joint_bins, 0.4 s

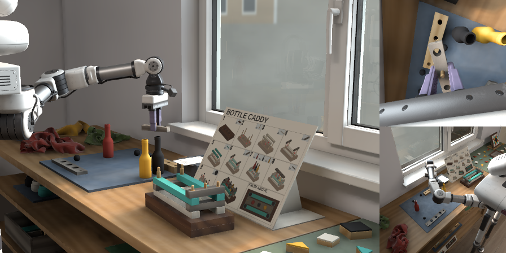R joints -54 102 81 90 78 99 22, 776 75 165, 0 0 -100, -86 -50 0, 22. Torso joints 588. Base. Camera -252 -1673 538, 55 82 -18, 83 -56 0

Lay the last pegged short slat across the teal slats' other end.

142 139 124 159 113 123 38 0 128 128 128 128
